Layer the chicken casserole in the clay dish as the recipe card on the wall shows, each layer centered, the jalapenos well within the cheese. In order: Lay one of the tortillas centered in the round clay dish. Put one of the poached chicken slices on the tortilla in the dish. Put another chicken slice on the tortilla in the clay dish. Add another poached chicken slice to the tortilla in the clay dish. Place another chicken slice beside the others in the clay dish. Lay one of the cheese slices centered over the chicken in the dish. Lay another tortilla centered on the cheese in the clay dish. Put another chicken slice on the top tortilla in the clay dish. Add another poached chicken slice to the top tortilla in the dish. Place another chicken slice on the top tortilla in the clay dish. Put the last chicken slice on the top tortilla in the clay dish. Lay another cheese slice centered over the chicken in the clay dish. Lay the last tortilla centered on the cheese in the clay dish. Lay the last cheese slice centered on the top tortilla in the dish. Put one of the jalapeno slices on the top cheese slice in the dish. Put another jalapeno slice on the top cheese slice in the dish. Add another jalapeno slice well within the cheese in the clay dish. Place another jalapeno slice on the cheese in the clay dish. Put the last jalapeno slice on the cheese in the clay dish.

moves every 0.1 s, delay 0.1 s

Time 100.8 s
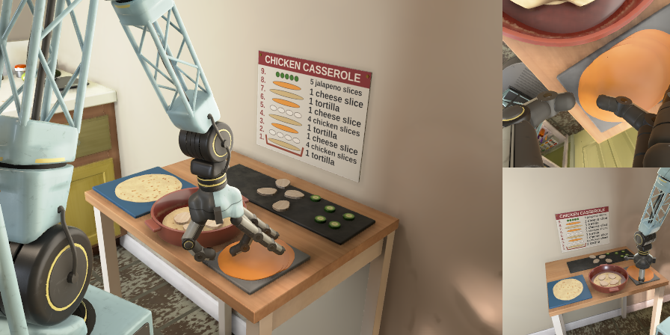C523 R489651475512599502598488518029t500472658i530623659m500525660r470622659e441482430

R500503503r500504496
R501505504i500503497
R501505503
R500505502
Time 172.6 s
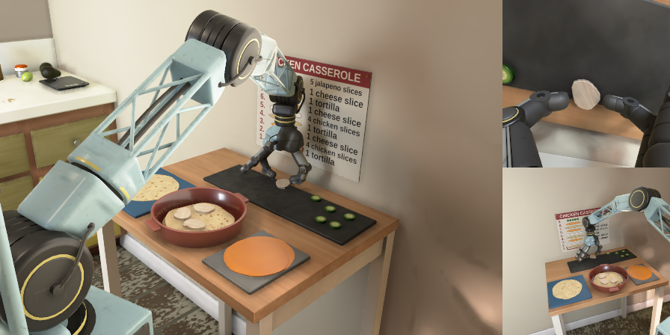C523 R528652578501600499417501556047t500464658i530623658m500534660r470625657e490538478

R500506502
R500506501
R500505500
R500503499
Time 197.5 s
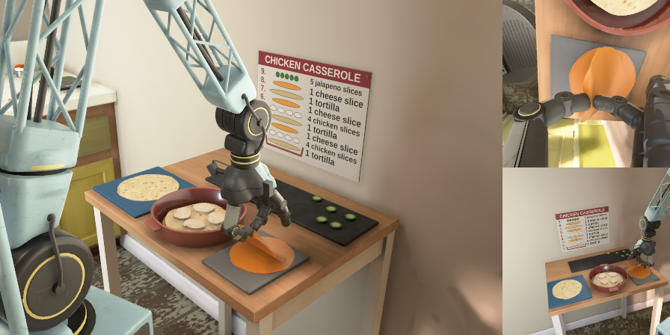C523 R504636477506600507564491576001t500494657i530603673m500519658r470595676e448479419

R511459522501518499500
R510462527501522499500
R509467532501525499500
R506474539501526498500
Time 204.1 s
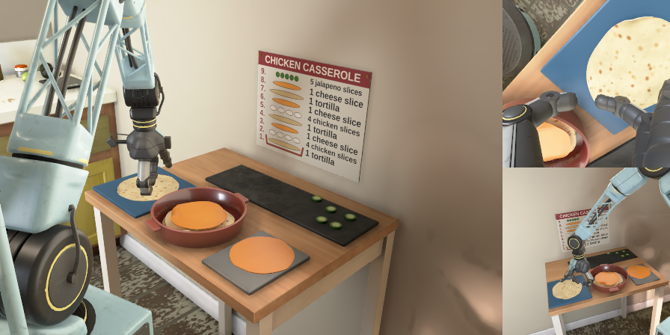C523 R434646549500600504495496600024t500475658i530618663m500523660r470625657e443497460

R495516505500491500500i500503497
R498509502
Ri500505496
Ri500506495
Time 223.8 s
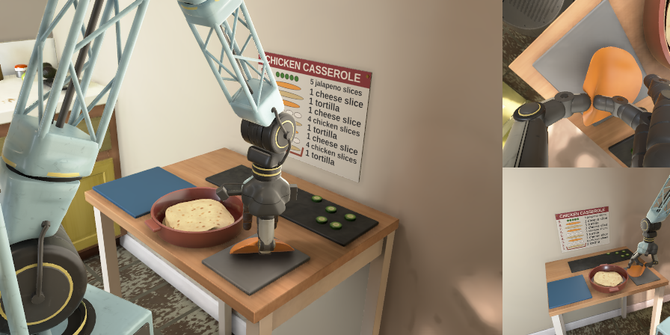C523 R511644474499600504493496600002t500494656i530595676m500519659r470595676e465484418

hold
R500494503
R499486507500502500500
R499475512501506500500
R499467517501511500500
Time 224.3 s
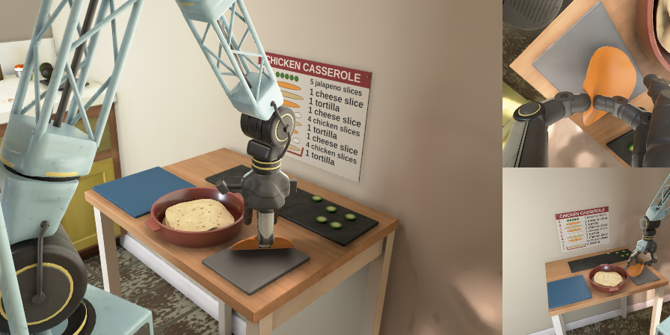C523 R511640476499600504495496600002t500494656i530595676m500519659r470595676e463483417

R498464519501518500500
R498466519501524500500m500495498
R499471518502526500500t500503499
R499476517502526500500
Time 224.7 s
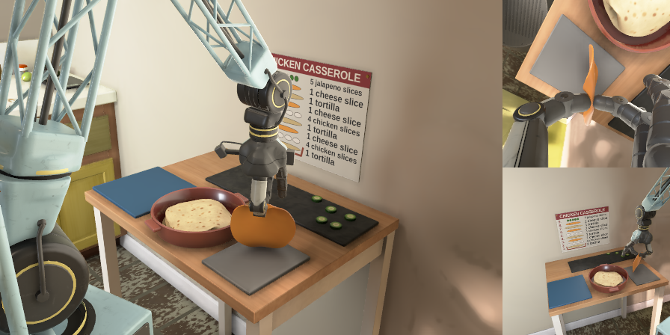C523 R511625485502600506525494597002t500494656i530595676m500519659r470595676e454480414

R499480517502525500500
R499482518501525499500
R499485520501526499500
R500487522501526499500
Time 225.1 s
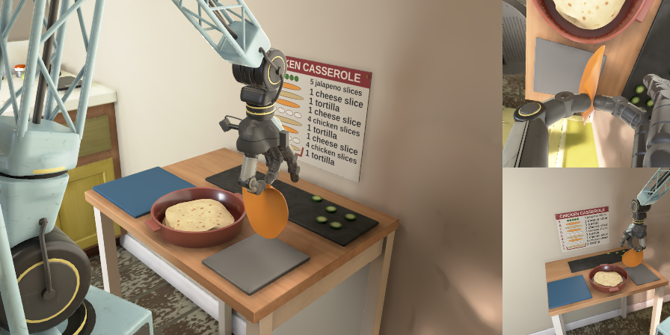C523 R510617493505600507560491580001t500495657i530595676m500519659r470595676e450479414

R500489523501526499500
R500491525501526498500
R499493526501526498500
R499495527501525498500
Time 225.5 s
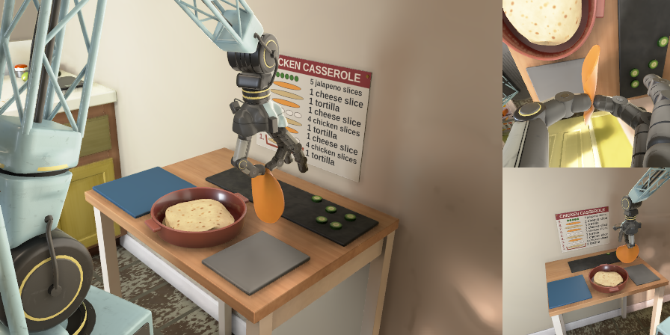C523 R510612503510599505586489550001t500495657i530595676m500519659r470595676e449479418

R500495527501526498500
R499497527501526498500
R495501527501524499500
R490507524500521499500
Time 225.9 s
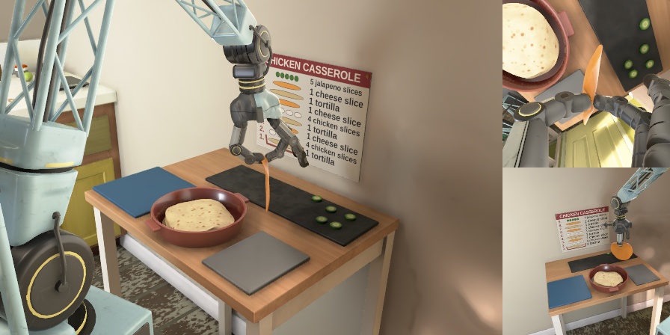C523 R510610515514599502598486513001t500495657i530595676m500519659r470595676e449482427

R483514515500513499500
R474520505500505500500
R469519500
R468517501501499501500t500503498
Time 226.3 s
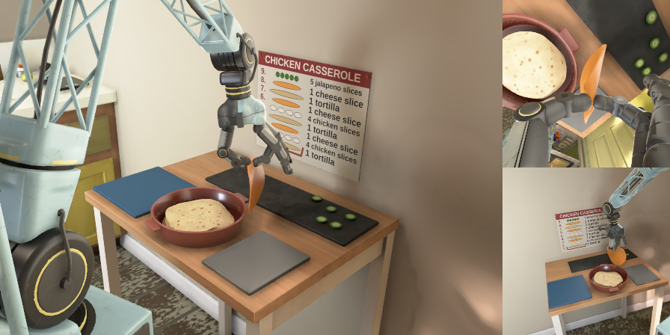C523 R501617520515599499599485496001t500495657i530595676m500519659r470595676e448484434

R467517501m500494498
R468517501500500502500
R469519501
R470521501
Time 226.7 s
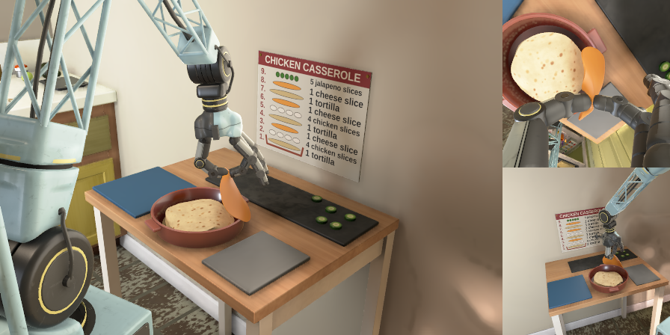C523 R487625521513599500599487497001t500495657i530595676m500519659r470595676e445484436

R472522500500500501500
R472523500500500502500
R473523501
R473523501500500502500
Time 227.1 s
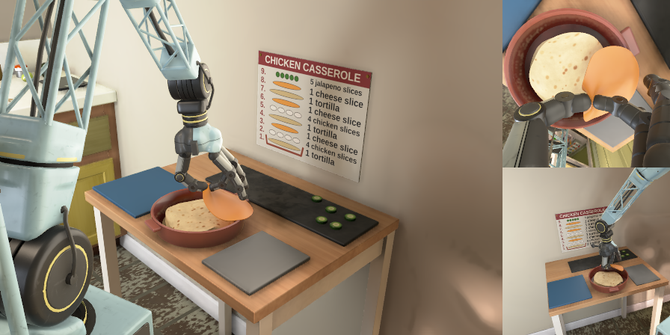C523 R474635521511599499599489496001t500495657i530595676m500519659r470595676e442486440

R476518501
R479513501501500502500
R482509500501500503500
R486507500
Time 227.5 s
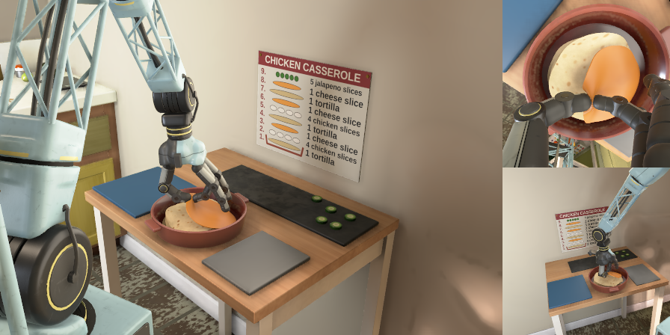C523 R464642521509600500600491496001t500495657i530595676m500519659r470595676e440488445

R493504500
R497501500500500501500
hold
hold
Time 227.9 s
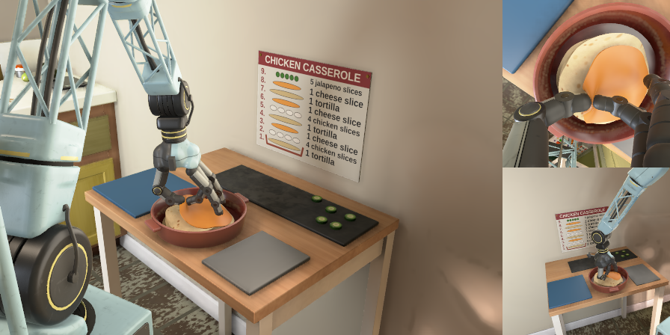C523 R461644522507600500600493496001t500495657i530595676m500519659r470595676e440488446

R500499500
hold
hold
R496500500
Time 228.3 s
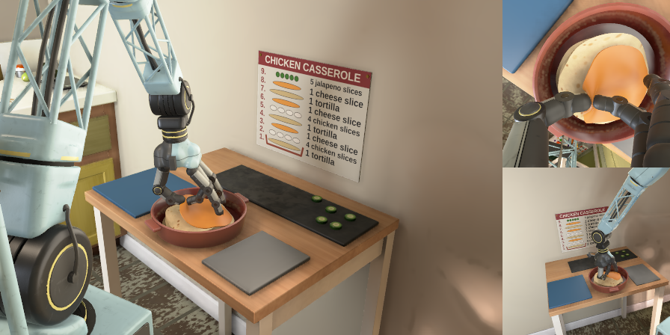C523 R461644522507600500600493496001t500495657i530595676m500519659r470595676e440488446

R493500500
R491500500
R492500500
R495500500t500499499i500507497m500496498r500508496
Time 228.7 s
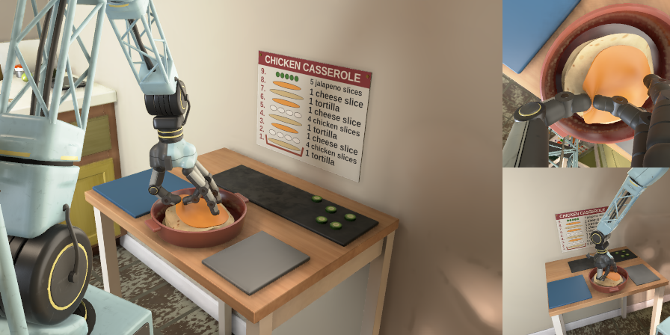C523 R458644522507600500600493496001t500495657i530595676m500519659r470595676e439488445

Rt500491500i500520489m500498500r500517491
Rt500486501i500523486m500499501r500523487
Rt500486501i500521485r500517489
Rt500489501i500513490r500514489
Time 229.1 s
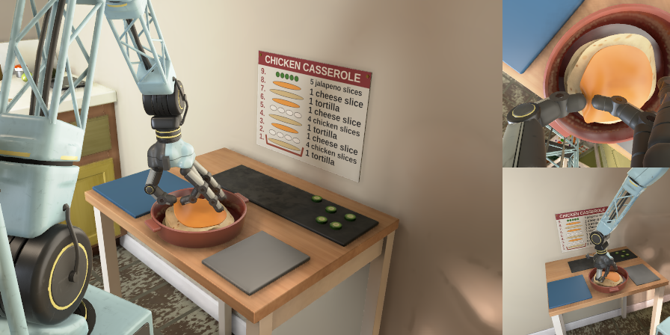C523 R457644522507600500600493496009t500485657i530615665m500518659r470614666e439488446

Rt500495500
Rt500499500
hold
hold
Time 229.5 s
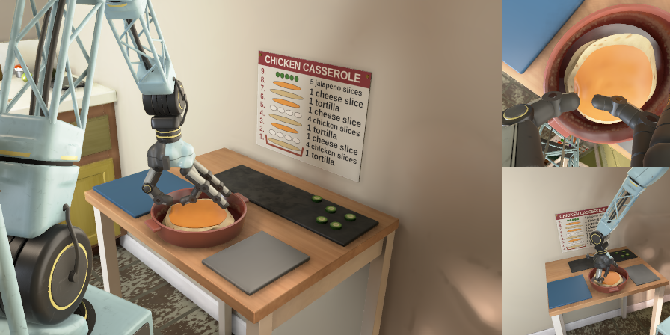C523 R457644522507600500600493496016t500479658i530625657m500518660r470624658e439488446

hold
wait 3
R501499500
R507496501500499500500
R516492504500498500500t500499500m500502500
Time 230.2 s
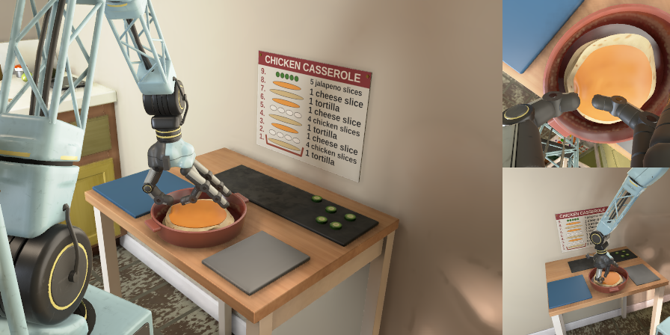C523 R458643522507600500600493497016t500479658i530625657m500518660r470624657e439488445

R532493508500496501500t500495500m500506500
R546496512500494501500t500492500m500509500e527507505
R554500513500493501500t500492500
R557501514500492501500
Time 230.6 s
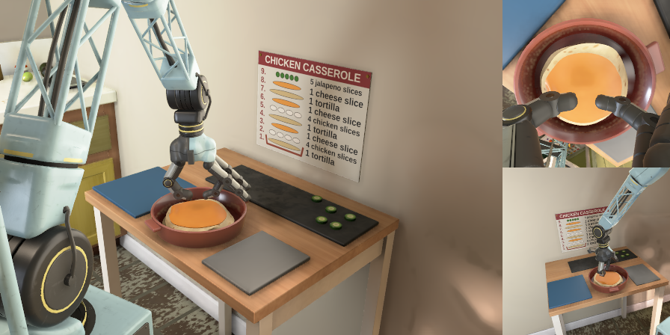C523 R473641526506600500600494504027t500474658i530625657m500525660r470624657e446489446

R556501514500492501500
R557502514500493501500
R557501514500493501500
R556501515501493501500
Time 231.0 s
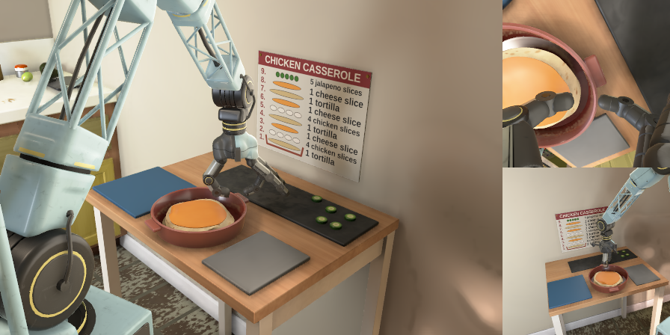C523 R498642532503600500599497516034t500470657i530625657m500527660r470624657e460495451

R556501514501492501500
R556502513500492501500
R556503514500493501500
R554505514500493501500
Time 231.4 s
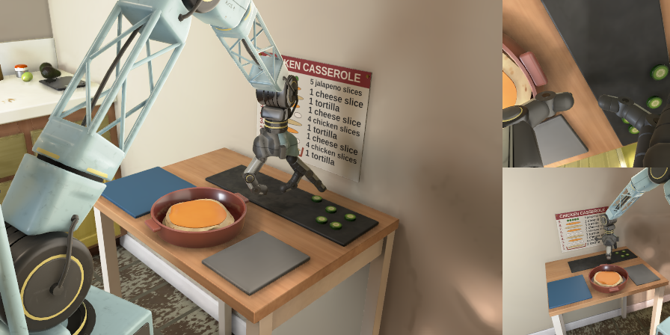C523 R523643538501600500596499527034t500470658i530625657m500527660r470624657e475504455

R547511512501494500500
R538518510501495500500
R523520506e520520507
R510518503500499499500e511512504
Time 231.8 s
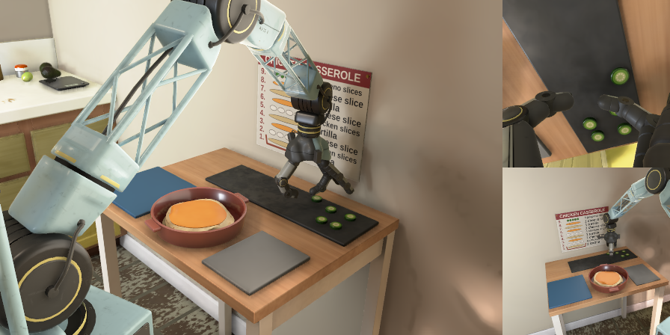C523 R542648543499600500593501536034t500470658i530625657m500527660r470624657e488516460

R502510500e503505502
Re499500500
hold
hold
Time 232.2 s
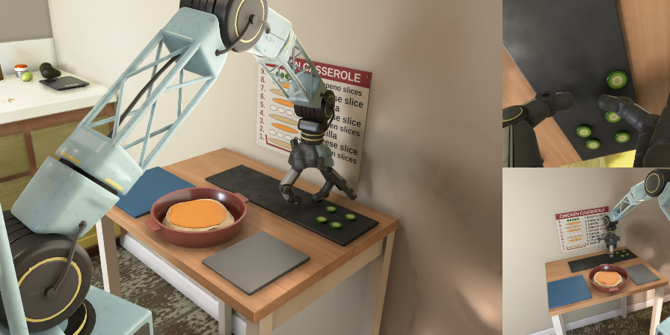C523 R543652543500600500593500536034t500470658i530625657m500527660r470624657e491520461

R505494497500503500500t500499500m500501500
R514489492500506500500t500498500m500502500
R529489483500513500500
R542494475500519500500
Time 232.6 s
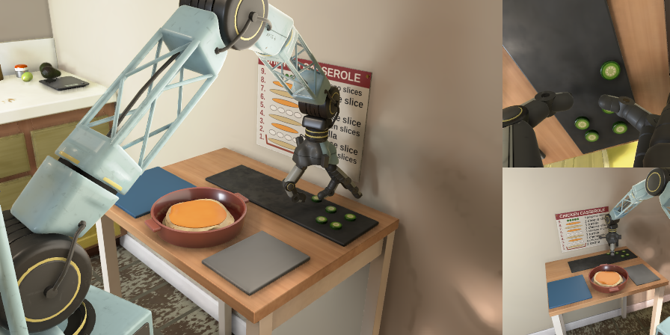C523 R548649541500600500596500529036t500469657i530625657m500528660r470624657e491519460

R549500472500522501500
R547504473500521500500
R534509481500515500500
R518510489500509500500
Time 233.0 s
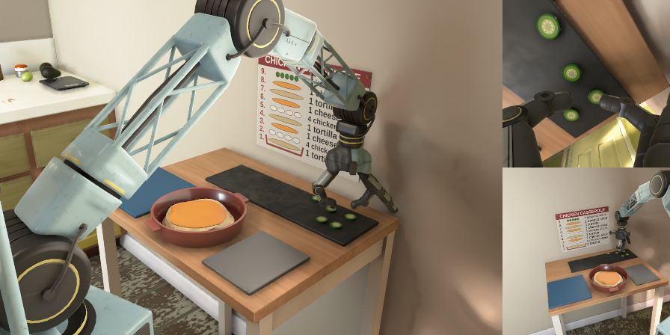C523 R568650529500600500600500499037t500468657i530625657m500529660r470624657e498522457

R507507495500504499500
hold
R500499500
R500500500
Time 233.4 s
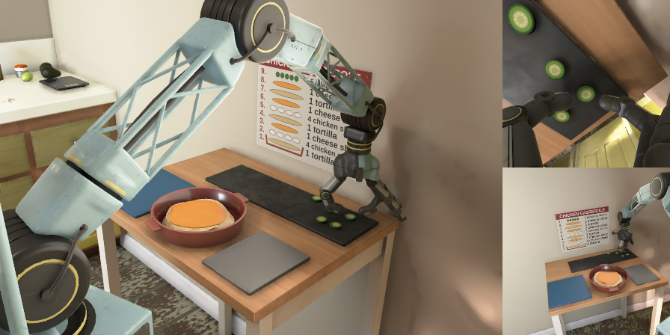C523 R570652527500600500600500493037t500468657i530625657m500529660r470624657e500524456

R500501500
R500503500
R500504500
R500505501
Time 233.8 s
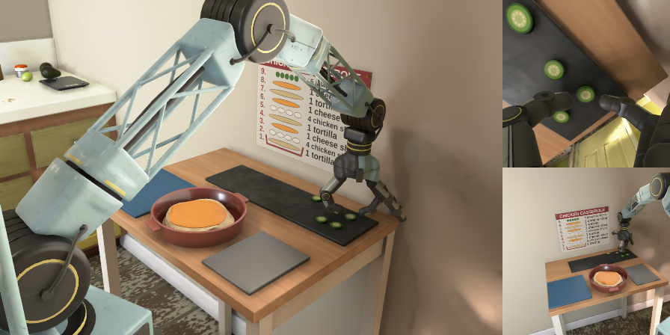C523 R571653527500600500600500493037t500468657i530625657m500529660r470624657e500524457

R500505501
R500506500
R500506500
R500504500
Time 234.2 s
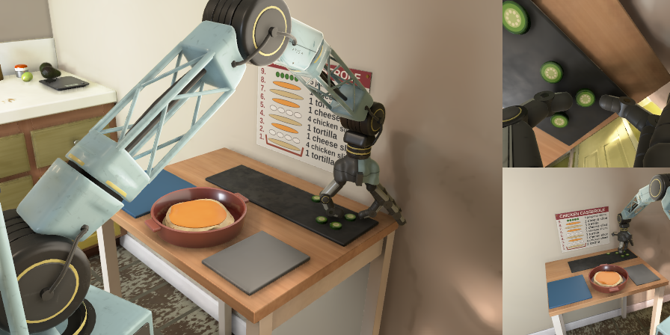C523 R571655528500600500600500493037t500468657i530625657m500529660r470624657e501525457

R500502500
R500502500
R500503500
R500500500m500501501
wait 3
Rm500501501
hold
hold
Rm500502501
R500500500t500501500m500501501
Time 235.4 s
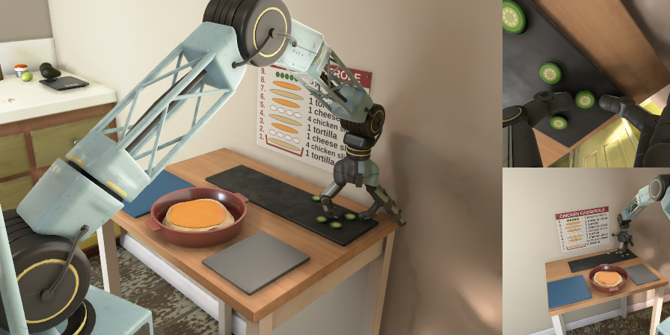C523 R571656528500600500600500493038t500468657i530625657m500529660r470624657e501526458

Rt500504500m500497500
Rt500505500m500495500
hold
Rt500503500m500495500
R499499500t500503500m500495500
Rm500495500
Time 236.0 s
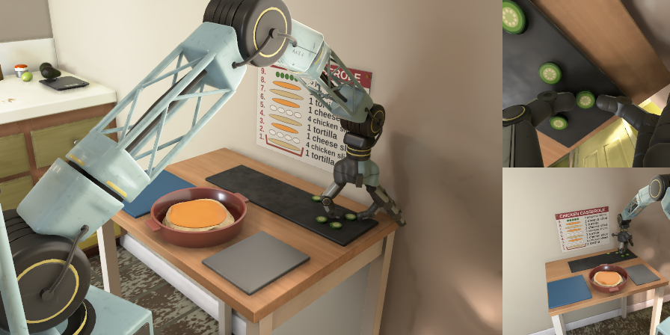C523 R571656528500600500600500493028t500473658i530625657m500524660r470624657e501526458

Rt500503500m500495500
Rt500504500m500495500
Rt500504500m500495500
Rt500505500m500494500
Rt500501499m500497498
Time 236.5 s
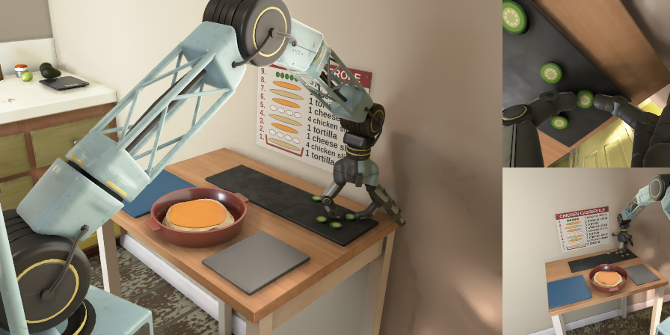C523 R571656528500600500600500493021t500475659i530625657m500520661r470624657e501526458

Rt500502499i500497502m500496498r500496503
Ri500496504r500494505
Ri500494505r500494505
Ri500494505r500495504
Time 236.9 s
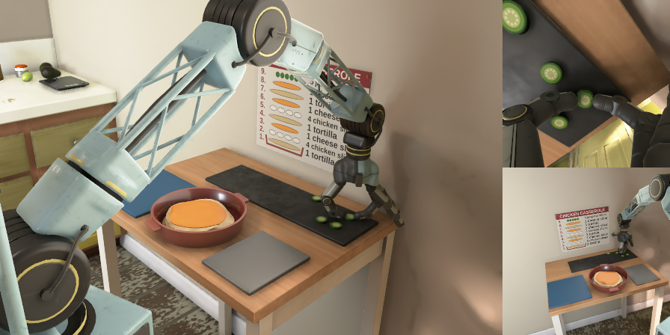C523 R571656528500600500600500493021t500475658i530622660m500519661r470620661e501526458

Ri500496503r500496503
Ri500497502
Ri500497502r500498502
hold
R500499500
R500498500r500499501
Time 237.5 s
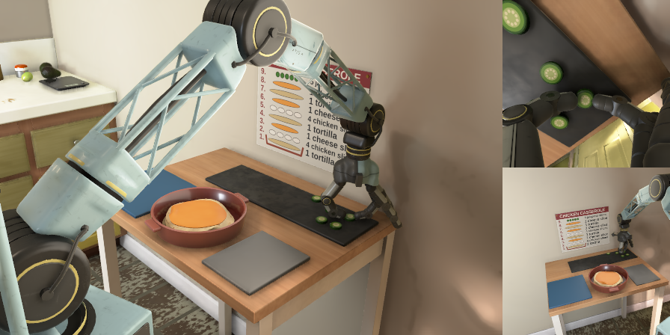C523 R571656528500600500600500493020t500476658i530615665m500519661r470615665e501526458

R500496500
R500495500
R499490500r500501499
R497484500
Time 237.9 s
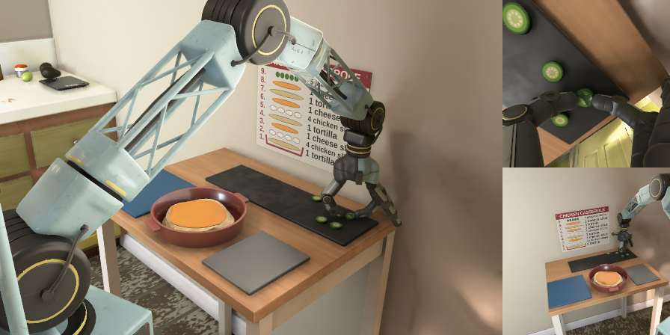C523 R571654528500600500600500493020t500476659i530615665m500519661r470615665e500525457

R487478498
R472474497r500499501
R458477497
R448487496
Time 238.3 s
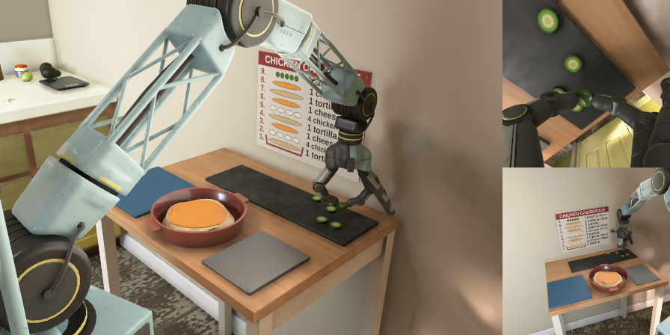C523 R562644527501600500600499493020t500476659i530615665m500519661r470615665e495517455

R444496494499500499500r500501499
R443498494
R442498494
R443499494500500500500r500499500
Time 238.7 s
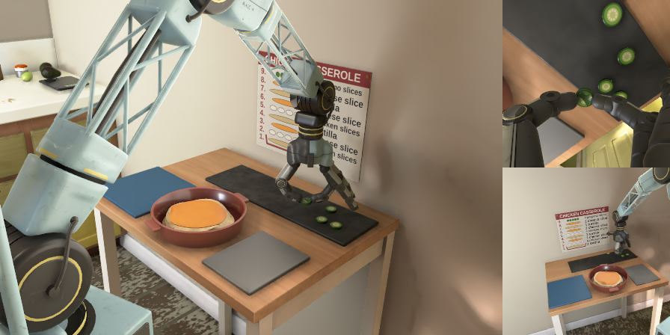C523 R538642525502600500600498493020t500476659i530615665m500519661r470615665e480505451

R443499495
R443499495499500500500r500499501
R443499494499500500500e473485492
R443499494e474485491
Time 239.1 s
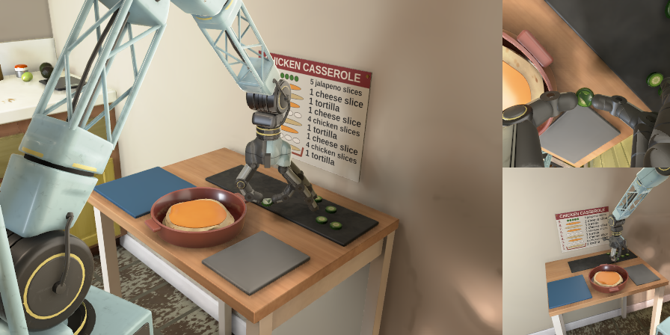C523 R513642522503600500600497493020t500476659i530615665m500519661r470615665e466496448

R443498494500500500500e473487492
R443499495e473488492
R443499495499500499500e473490493
R443499494
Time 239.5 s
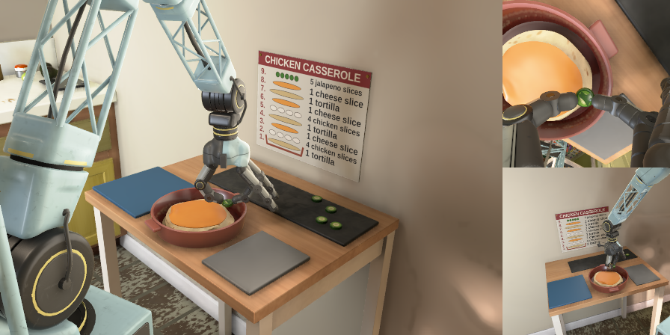C523 R487641520504600500600496493020t500476659i530615665m500518661r470614666e454490444

R447504495
R455510496500500500500
R469514497
R484515499
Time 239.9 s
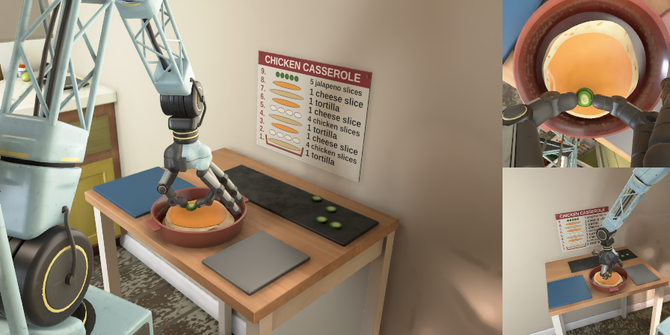C523 R466644518506600500600494493020t500476659i530615665m500518661r470614666e443487443

R495512500i500501500m500498499r500501499
Rt500499499i500505496m500502499r500505496
Rt500497499i500508493m500507499r500509492
Rt500496499i500505495m500507499r500509492
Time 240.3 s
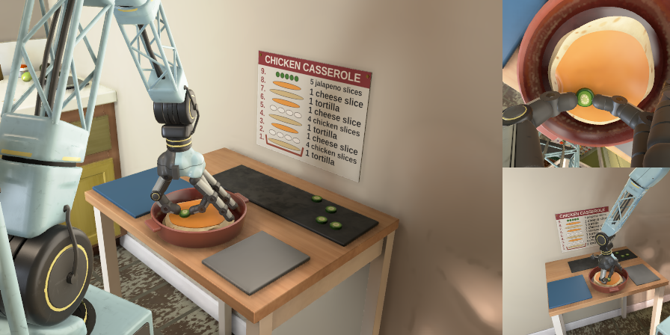C523 R463648518505600500600495493021t500475658i530617664m500519660r470617664e443489446

R500500500i500506495m500506500
Rt500498500
hold
Ri500505496
